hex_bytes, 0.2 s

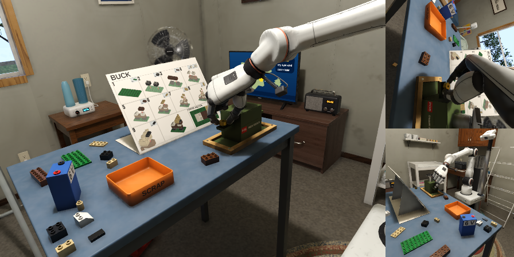R 75 299 795, -4 86 51, -100 0 -7, 10, tips 23 45 176, 22 88 178, 9 64 89, -14 61 79, -31 59 72. Base. Camera 398, -3 37 93, 100 9 0

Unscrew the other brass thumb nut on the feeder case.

80080080080A7FD809FFF7FE7D88087F7825811800800800800800800800800800800800800
